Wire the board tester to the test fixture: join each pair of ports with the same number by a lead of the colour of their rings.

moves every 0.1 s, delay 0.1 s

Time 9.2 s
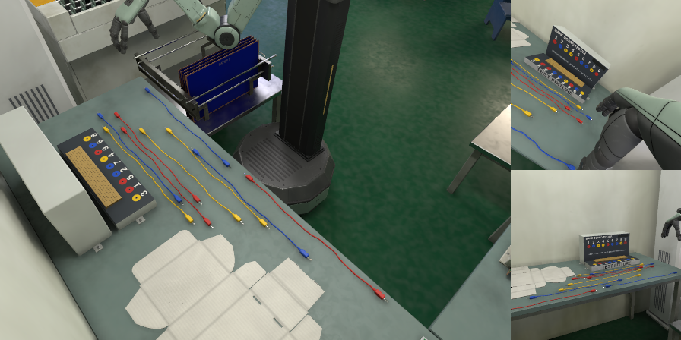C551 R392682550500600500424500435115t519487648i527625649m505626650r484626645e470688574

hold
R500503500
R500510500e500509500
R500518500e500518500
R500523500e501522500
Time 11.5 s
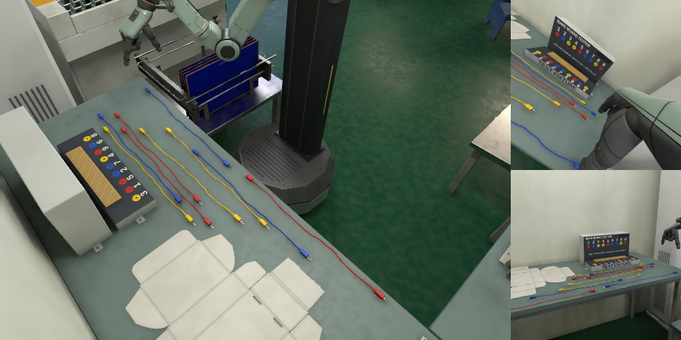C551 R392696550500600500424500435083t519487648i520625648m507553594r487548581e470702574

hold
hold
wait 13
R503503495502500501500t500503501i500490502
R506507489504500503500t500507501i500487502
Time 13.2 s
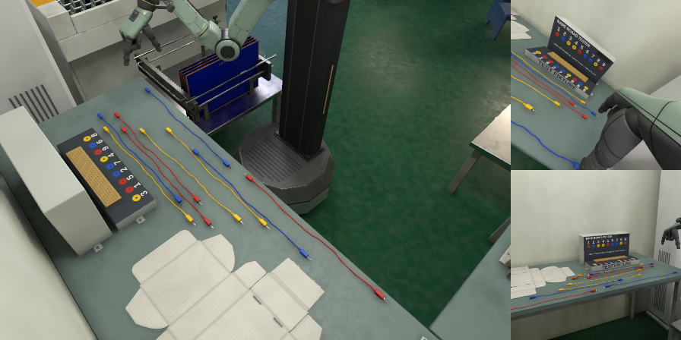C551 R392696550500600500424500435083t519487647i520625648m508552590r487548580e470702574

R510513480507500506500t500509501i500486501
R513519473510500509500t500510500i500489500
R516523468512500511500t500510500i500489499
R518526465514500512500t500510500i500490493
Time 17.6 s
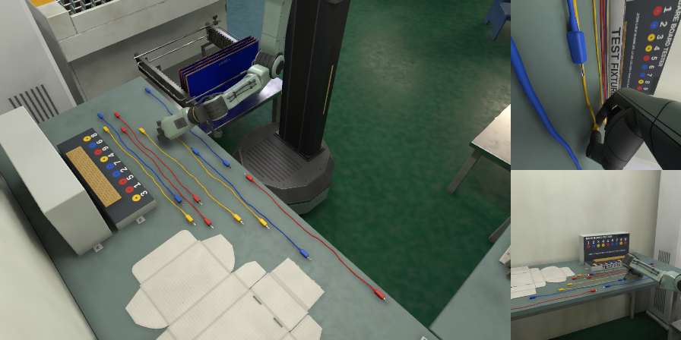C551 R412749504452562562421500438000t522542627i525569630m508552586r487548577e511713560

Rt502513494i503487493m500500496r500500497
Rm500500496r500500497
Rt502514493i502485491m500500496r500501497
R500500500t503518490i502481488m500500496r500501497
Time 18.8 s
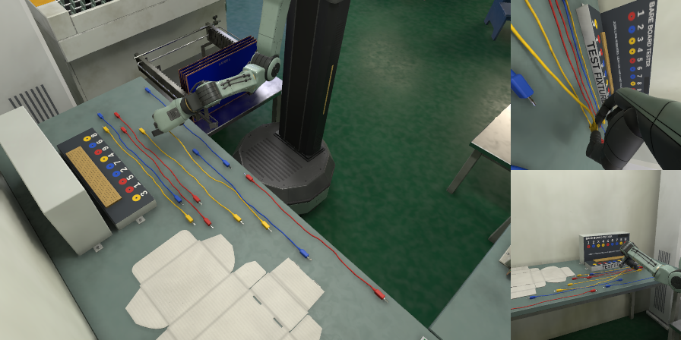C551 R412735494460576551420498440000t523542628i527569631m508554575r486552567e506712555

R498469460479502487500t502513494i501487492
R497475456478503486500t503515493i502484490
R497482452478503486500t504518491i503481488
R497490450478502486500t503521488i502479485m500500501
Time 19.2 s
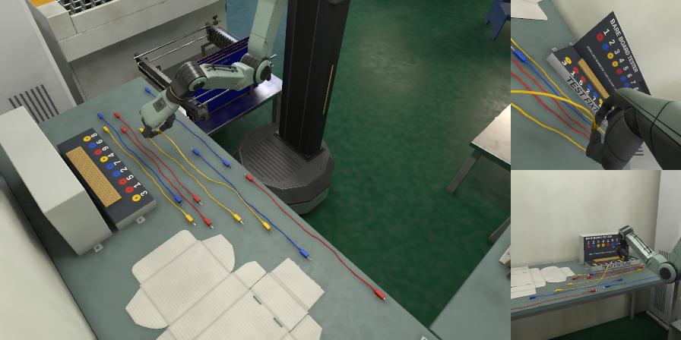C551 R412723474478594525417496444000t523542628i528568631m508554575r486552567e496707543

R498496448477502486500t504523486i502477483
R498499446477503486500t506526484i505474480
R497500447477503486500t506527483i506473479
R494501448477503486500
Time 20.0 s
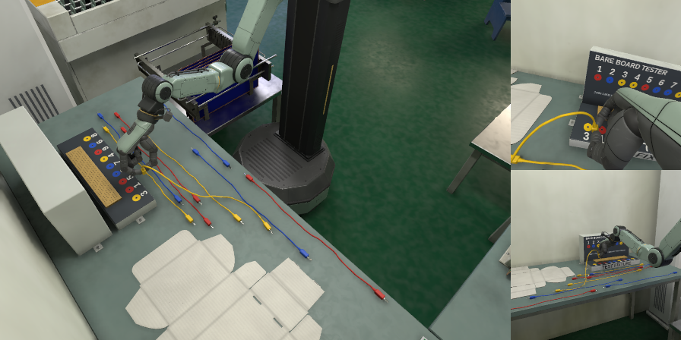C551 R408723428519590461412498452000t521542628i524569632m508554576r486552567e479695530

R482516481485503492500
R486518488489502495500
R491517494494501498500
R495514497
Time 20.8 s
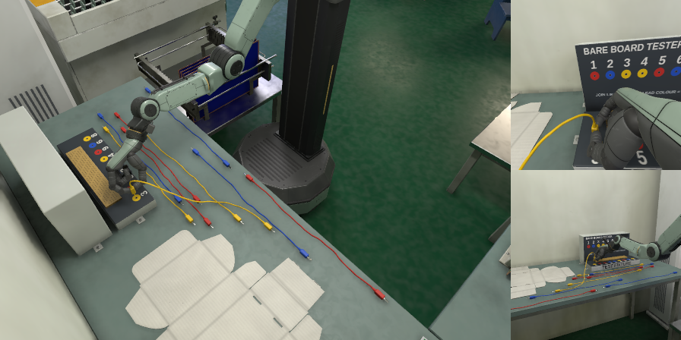C551 R400732418527578443411499455000t522542628i524569631m508554575r486552567e472689528

Rt503513494i503486491
Rt502512494m500500501r499500500
R500501500
R500504501m500499502r500500501
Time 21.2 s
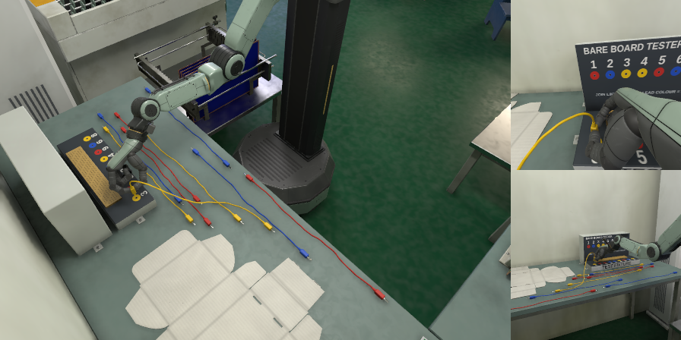C551 R400732418527578443411499455001t524542629i525568631m508555574r486552566e472689528

R499505501500500501500
R499505501
R500504500
R501505500
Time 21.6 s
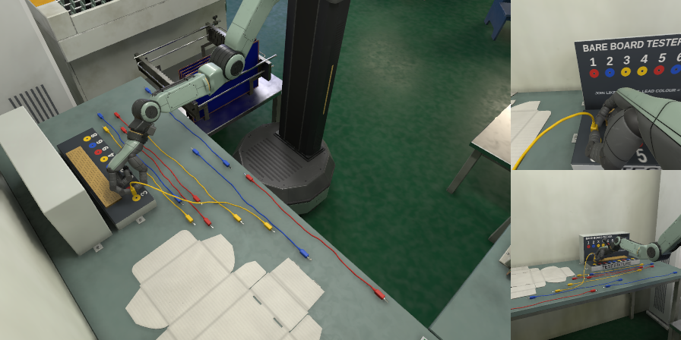C551 R400734419527578443411498455000t524542629i525568631m508554575r486553566e472689528

R500506500
R500507500
R500507500
Rt501514493i502486491r500499501
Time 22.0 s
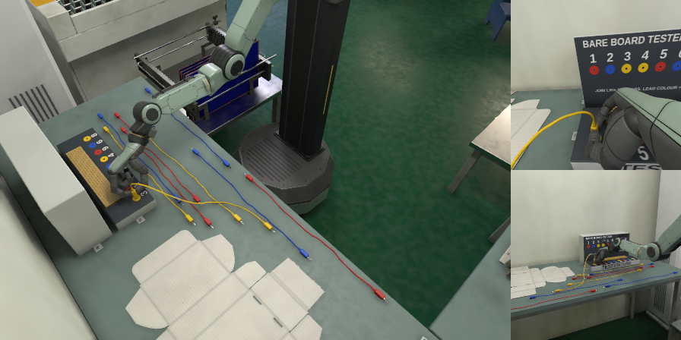C551 R400736418527578443411498455000t524542628i525568631m508554575r486553566e472689528

Rt502517491i503483489
Rt502520489i504481487
Rt502523487i505478485
R501503501504500501500t502527484i506475482
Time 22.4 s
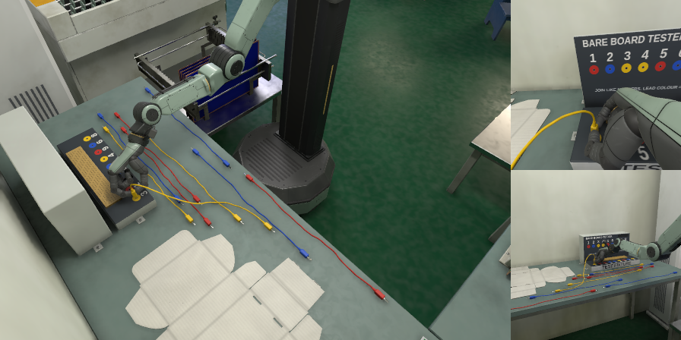C551 R400736418526578443411498455001t525542628i524568630m508554575r486552567e472689528

R501503500511500505500t502528483i506474480
R501503500515500509500
R500501500517500510500
R500502501514500508500t502528482
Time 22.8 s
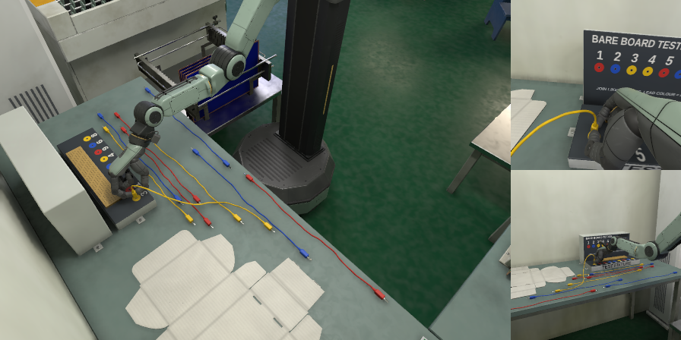C551 R400737419519588456411497455000t525542629i525568631m508554575r486552567e473688525

R499505502507500504500
R499508502
R499511502
R500512500501500500500
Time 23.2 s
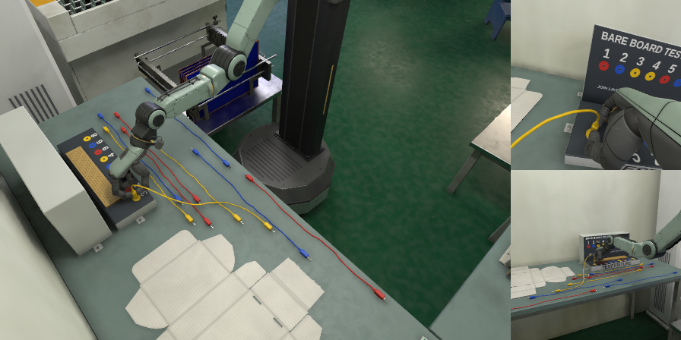C551 R400738420514592464411496455000t525542629i525568630m508554575r486552567e473686522

R500513500
R500515500
hold
hold
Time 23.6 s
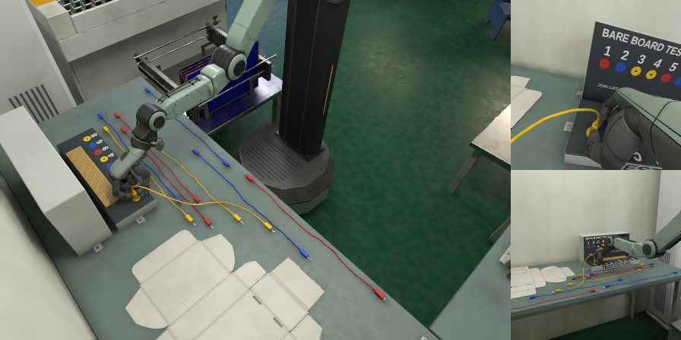C551 R400740420514593465411496455001t525541629i525568630m508554575r486552567e473686521

R500507500
R500504500
R500501500
R500499500
hold
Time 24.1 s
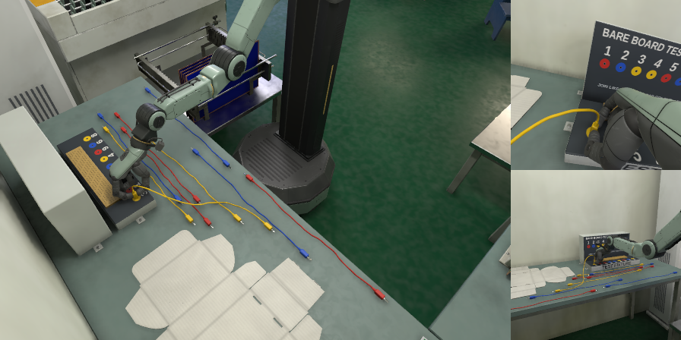C551 R400740420514593465411496455001t525541629i525568630m508554575r486552567e473686521

R500499500t501527482i505475482
Rt501524485i505478485m500501499r500501499
Rt500520488i504482488m500501498r500501498
Rt500516491i503485491r500501498
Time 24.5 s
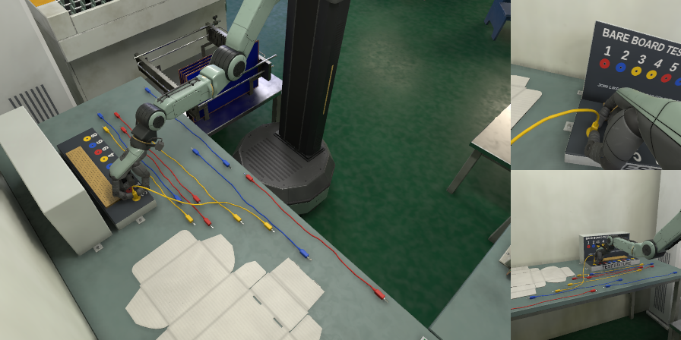C551 R400740419514593465411497455001t525541629i525568630m508554575r486552567e473686521

Rt499513493i502487493
Rt499507497i501493497r500500501
R500500500t501500500i500499500m500500501r500500501
R500502500t500499500i500501500
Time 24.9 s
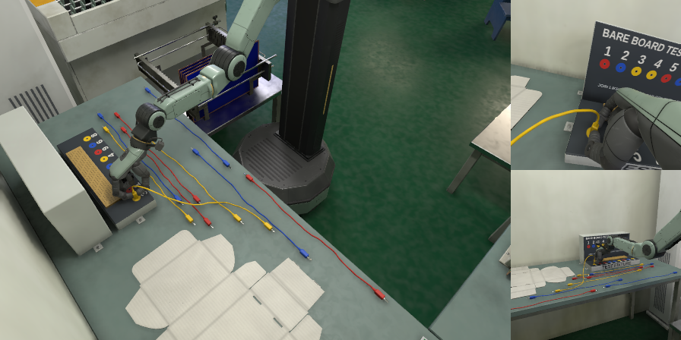C551 R400739419514593465411497455001t524541629i524568631m508555573r486552566e473686521

hold
R500500501t500499500i500501500
R499495502i500501500
R498488504t500495499i499506499m500499501r500499501
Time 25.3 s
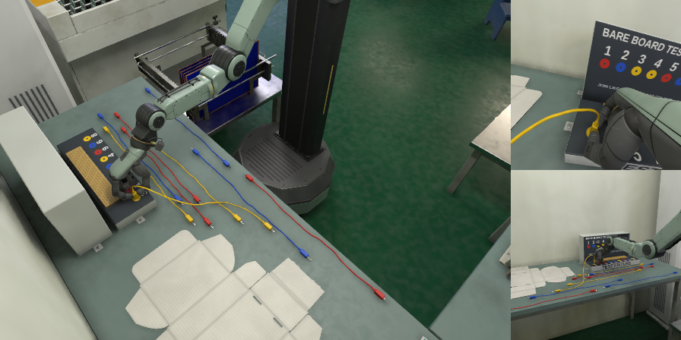C551 R400740420514593465411497455004t525540629i524570631m508555574r486552566e474686522

R498482506t499493500i499509499m500498507r500498506
R496478511502500501500t498495500i499507500m500498509r500499507
R493473518505499503500t498498500m500501508r500499506
R489469526508498505500m500500507r500499506
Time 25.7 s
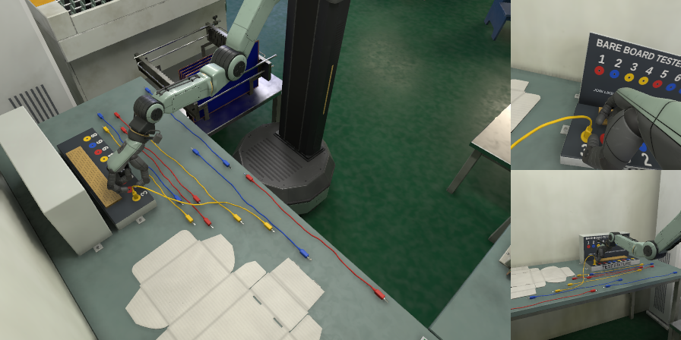C551 R399732423513593466411496455013t524533629i523578630m508553581r486551572e474687523

R486467534511498506500t499501500m500499506r500498505
R484468541513498508500r500498504
R482473546514497509500m500500502r500499503
R481480550516497509500
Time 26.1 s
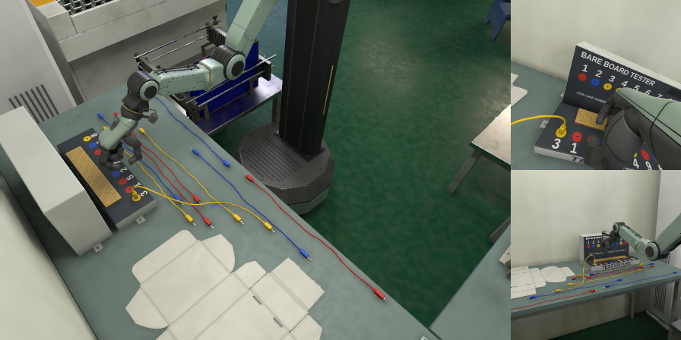C551 R393719438504598480413494452013t522534629i523579630m508552588r486549578e472689526

R479486552516497509500
R479492553516497510500
R478497555516497510500
R478499556516497510500
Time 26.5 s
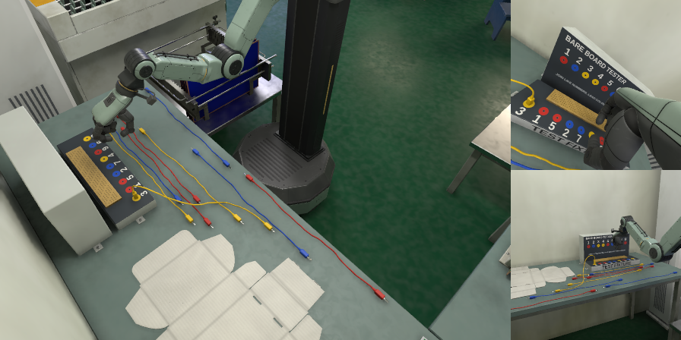C551 R383712461490599503416493447013t522534629i523579630m508552589r486548580e471691532

R478500556516498510500
R478501555516498510500
R479504554516497510500
R481509551516497510500
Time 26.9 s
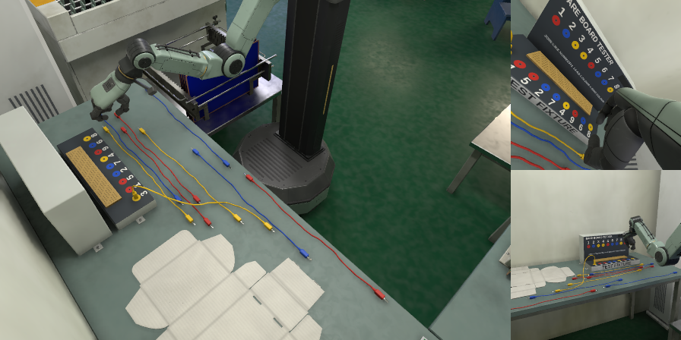C551 R373712486475594524419493442013t522534629i523579630m508552589r486548580e472695539

R482515547516498510500
R483522544516498510500
R484529540516497510500
R486534535515497509500
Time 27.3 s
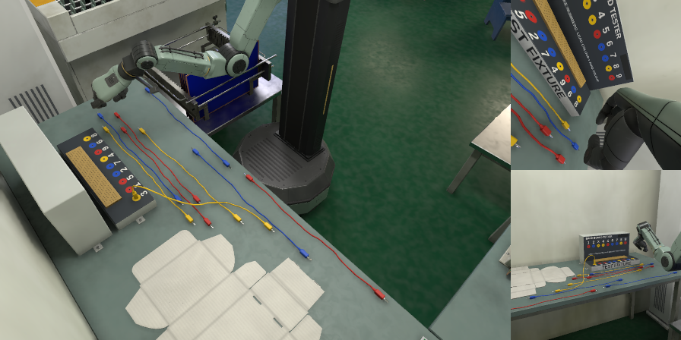C551 R364717508461581544422496437013t522534629i523579630m508552589r486548580e476701548

R489535530513498509500
R491533524510498507500
R494528516507498505500
R496521510505499504500
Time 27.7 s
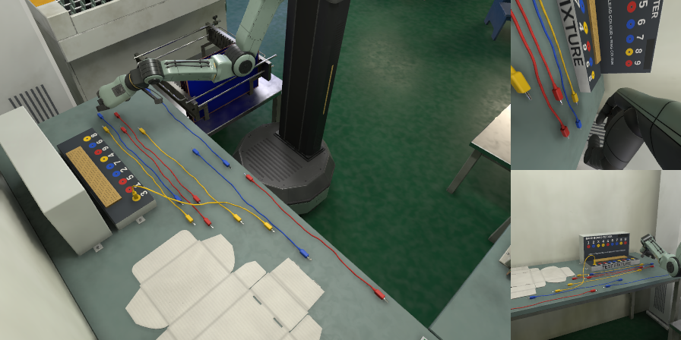C551 R359731523450566557425500434013t522534629i523579630m508552589r486548580e482705554

R499515505
R500508501
R500502500
R500500500
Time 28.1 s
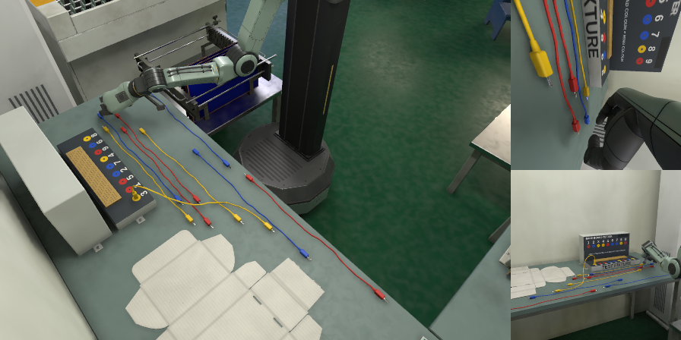C551 R358738526448561559425500434013t522534629i523579630m508552589r486548580e484706555

hold
hold
R500504500t500501500
R500509500t501504498i501495498m500500499r500500499
R500515501t500501500i500499500m500500501r501500500
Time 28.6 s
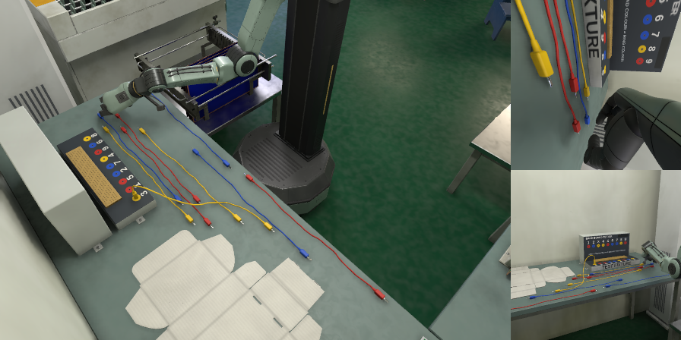C551 R357738526448562559425500434012t522534629i523579630m508552589r486548580e484706555

R499518501t500502499i500498499m500500501r500500499
R499518501t500508497i501493497m500500497r500500497
R499515501t500499500i500500501m499500500r499500500
R500511501t500503499i500496499m500500499r500500499
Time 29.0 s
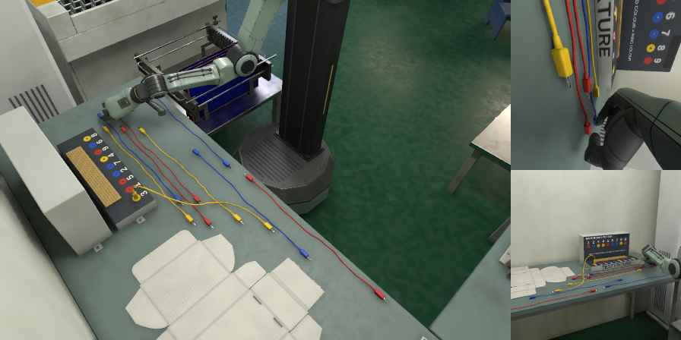C551 R357746526448562559425500434006t523539627i524574629m508552589r487548578e484706555

R500506501t499496502i499504502m500500502r500500502
R500502500
hold
Rt500499501
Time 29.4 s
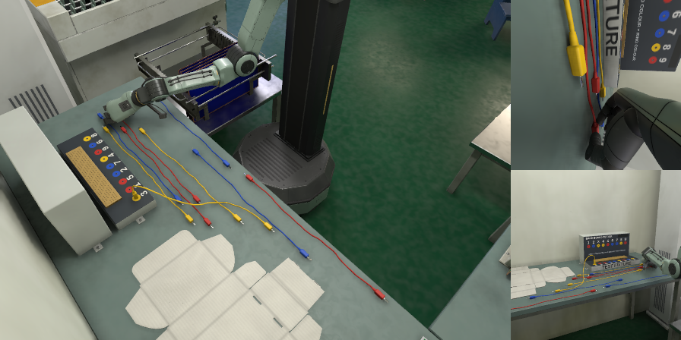C551 R357749527448562559425500434007t522538628i524576630m508552589r486548579e484706555

R500500500
R500500500500501500500t500501500i500498500
Rt500505500i500495500
hold
Ri501495500
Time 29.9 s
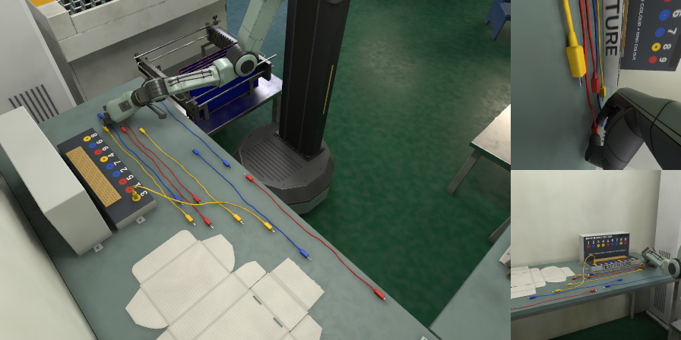C551 R357749527448562559425500434006t522538629i524575631m508552589r486548580e483706555

Ri501495500
Rt500502500i500499500
Rt502508495i502491495m500500498r500500498
Rt503519488i504481488m500500496r500500496
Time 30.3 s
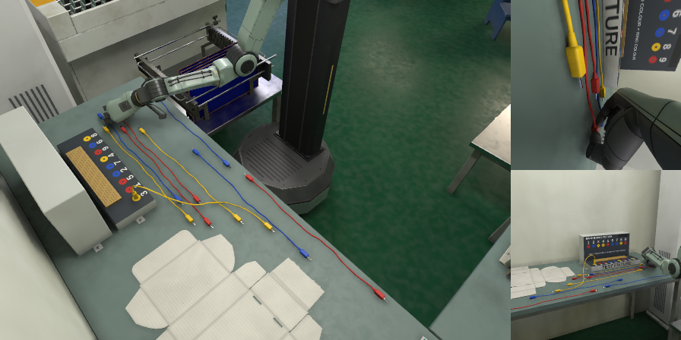C551 R357749527448562559425500434001t522541629i524570631m508552589r486548580e483706555

Rt503521487i504479486
Rt502516491i503483490m500500496r500500496
Rt502514493i503485492m500500496r500500497
Rt502512494i502486493m500500496r500500497
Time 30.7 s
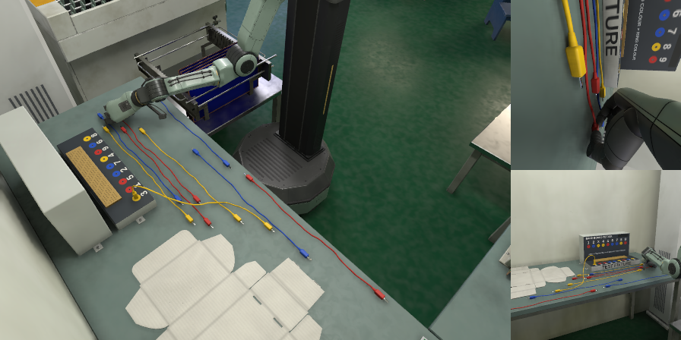C551 R357749527448562559425500434000t522543628i525570630m508552585r486548575e483706555

Rt502513494i501485492m500500496r500501497
Rt503516491i502482489m500500496r500501497
Rt503516492i502483490m500500496r500501497
R500498500t503513494i503486492m500500497r500501497
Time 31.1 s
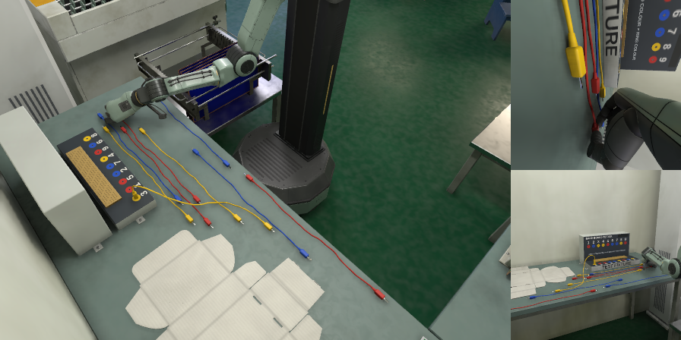C551 R357749527448562559425500434000t521542628i524569631m508553579r486549571e483706555

R501495499m500501497r500501497
R503489495499500500500r500501498
R504482491497500499500m500501499r500502499
R507475486494501496500
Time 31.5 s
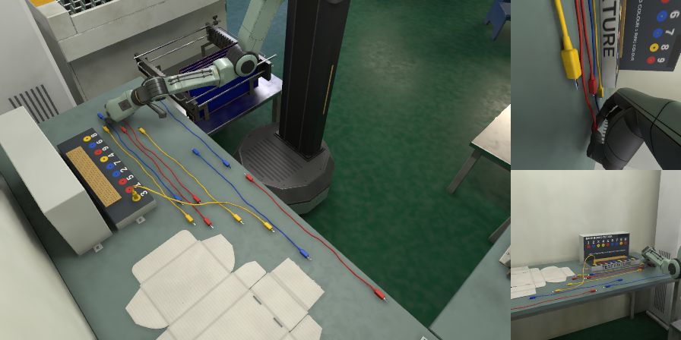C551 R358747526448562559425500434000t522542628i525569631m508553575r486551568e484706555

R510469481492501494500
R513464474488502492500t503514493i502485491
R516462468485502490500t504517491i503483489
R519464464484503488500t504520489i504480487
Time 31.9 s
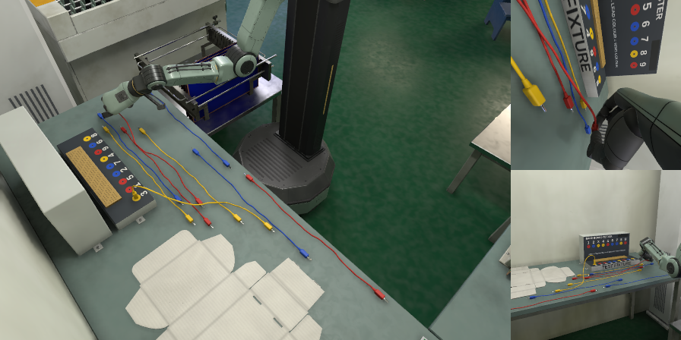C551 R362734517454573551424497436000t521542628i525569631m508554575r486552567e482705553

R521467461483503488500t505523487i505478485
R522473457482503488500t505525484i506475482
R523479455482503487500t506528482i507473480
R525485453482502487500
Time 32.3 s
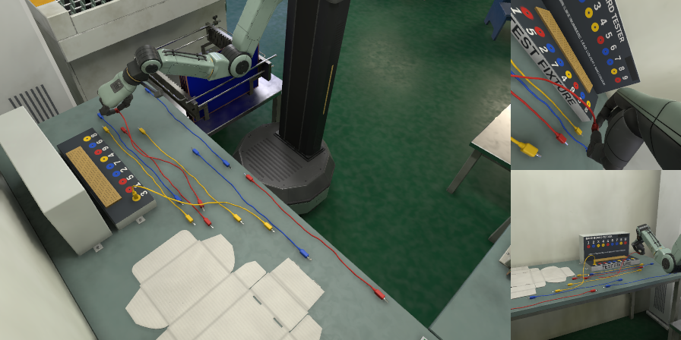C551 R372721499470590532421494439000t521542628i524569631m508554575r486552567e477701547

R526490451482502488500
R526494450482503488500
R526497450482503487500
R526499450482502488500
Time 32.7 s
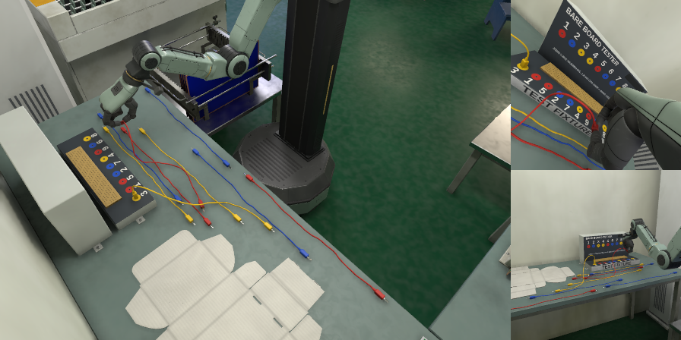C551 R384716477488599507417494444000t521543628i524569631m508554575r486552567e475698541

R526501450482502488500
R526502450482502488500
R523503452482503488500
R515507455482503488500
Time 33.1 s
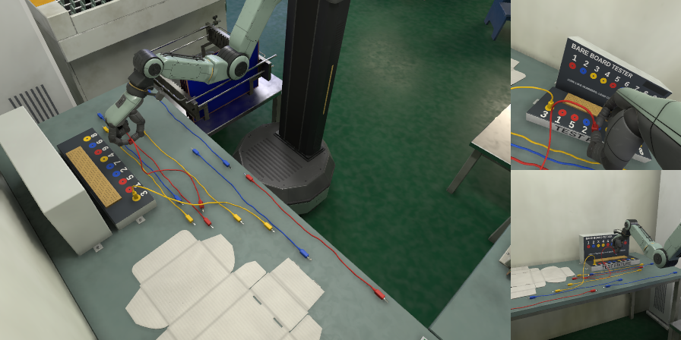C551 R396716454505598481414495448000t521543628i524569631m508554575r486552567e476696536

R505511460482503489500
R495515467483502489500
R488519473484502490500
R484521480487503493500
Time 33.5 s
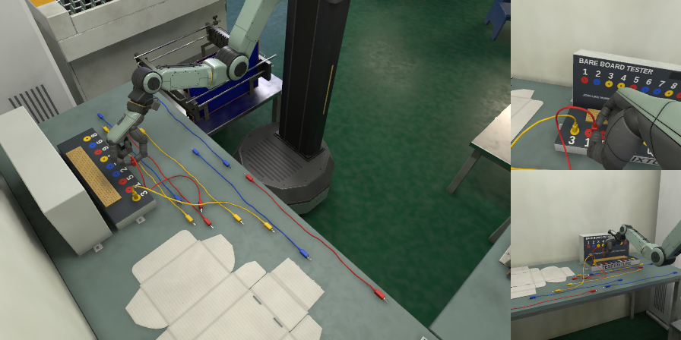C551 R400720435521588457412498452000t521543628i524569631m508554575r486552567e474694533

R485523487490502495500
R489519493494501497500
R493517497497501499500
R496511498
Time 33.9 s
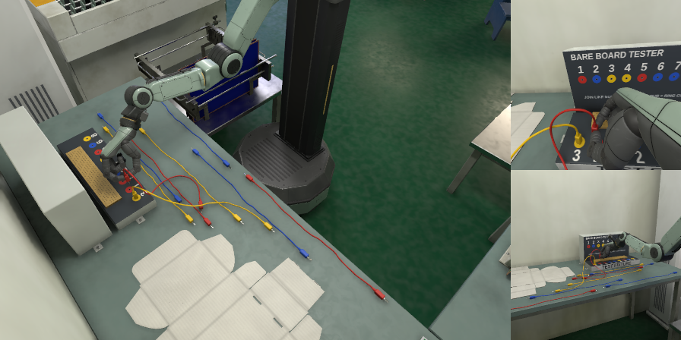C551 R395729427528578444411499454000t521543628i524569631m508554575r486552567e470690532

R498507499t506524485i506476482
R499503500t505521488i505479485m500501498r500501498
Rt504517491i504482488r500501497
Rt504513494i503486491r500500498
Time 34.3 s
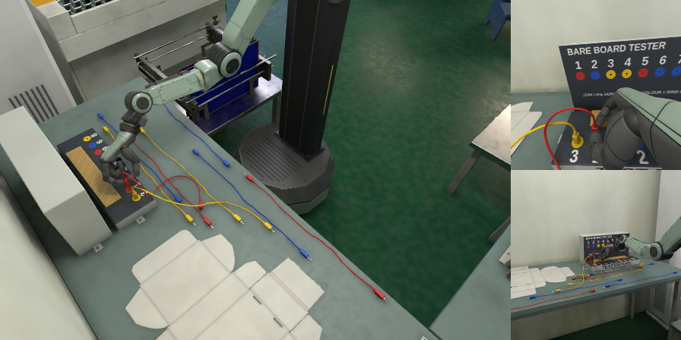C551 R393732427527578443411499455000t522542629i524569631m508554575r486553567e469689531

Rr499500500
Rm500500501r500500501
R500502500
R499504500500500499500
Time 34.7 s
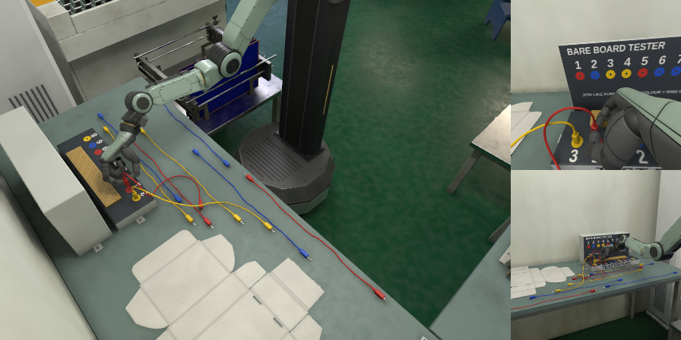C551 R393732427527578443411498455001t523542629i524569631m508555574r486552566e469690531

R499504500
R499504500
R500505501t502513494i503487492m500499501r500499501
R500505500
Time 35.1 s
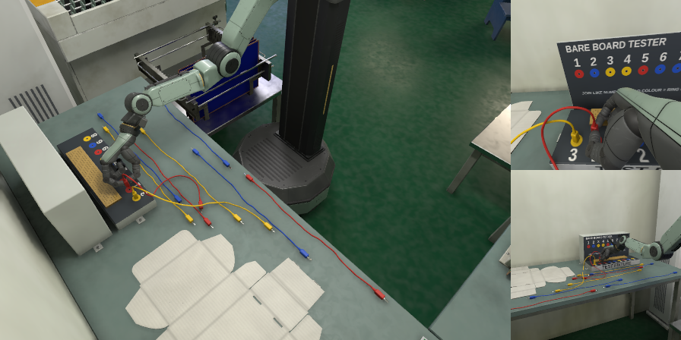C551 R393734427528578443411499455001t524542629i524569631m508555574r486552566e468689531

R500506500
R500507500
Rt501514493i501485490
Rt502517491i502483488
